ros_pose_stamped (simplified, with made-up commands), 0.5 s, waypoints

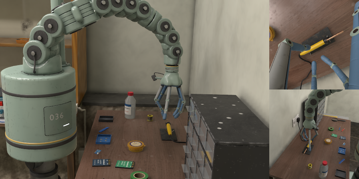R 321 459 103, 7 -6 -100, 67 74 0, 41, tips 0 -26 192, 136 -44 167, 16 22 191, -16 22 192, -138 -45 166. Camera 1235 -693 626, -68 68 -27, 70 71 3
pose: {position: {x: 0.3211, y: 0.4588, z: 0.1030}, orientation: {x: 0.358, y: 0.933, z: -0.015, w: 0.041}}
gripper: {position: 0.0411}
thumb: {thumb_x: 0.0000, thumb_y: -0.0265, thumb_z: 0.1918}
index: {index_x: 0.1364, index_y: -0.0443, index_z: 0.1675}
middle: {middle_x: 0.0157, middle_y: 0.0216, middle_z: 0.1911}
ring: {ring_x: -0.0159, ring_y: 0.0219, ring_z: 0.1918}
little: {little_x: -0.1380, little_y: -0.0448, little_z: 0.1660}

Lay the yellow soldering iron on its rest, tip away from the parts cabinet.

pose: {position: {x: 0.3225, y: 0.4574, z: 0.1510}, orientation: {x: 0.356, y: 0.933, z: -0.016, w: 0.042}}
gripper: {position: 0.0410}
index: {index_x: 0.1386, index_y: -0.0454, index_z: 0.1653}
middle: {middle_x: 0.0157, middle_y: 0.0217, middle_z: 0.1911}
ring: {ring_x: -0.0158, ring_y: 0.0217, ring_z: 0.1919}
little: {little_x: -0.1373, little_y: -0.0450, little_z: 0.1659}
